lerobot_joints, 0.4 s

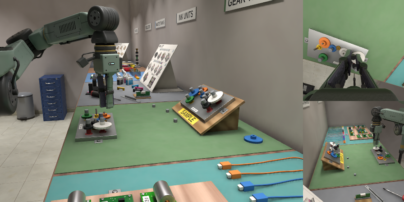R joints -94 105 63 132 61 99 116, 510 119 922, 1 0 -100, 34 -94 1, 11. Torso joints 567. Base. Camera 484 -638 1102, 21 95 -23, 98 -21 0
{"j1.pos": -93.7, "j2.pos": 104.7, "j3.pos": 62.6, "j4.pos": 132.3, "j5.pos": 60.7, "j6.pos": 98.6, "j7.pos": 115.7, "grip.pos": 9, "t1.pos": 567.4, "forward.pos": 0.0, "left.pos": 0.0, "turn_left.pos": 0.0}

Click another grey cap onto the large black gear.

{"j1.pos": -99.9, "j2.pos": 102.9, "j3.pos": 59.7, "j4.pos": 137.8, "j5.pos": 58.2, "j6.pos": 99.7, "j7.pos": 116.1, "grip.pos": 0, "t1.pos": 566.8, "forward.pos": -0.1, "left.pos": 0.0, "turn_left.pos": 0.0}
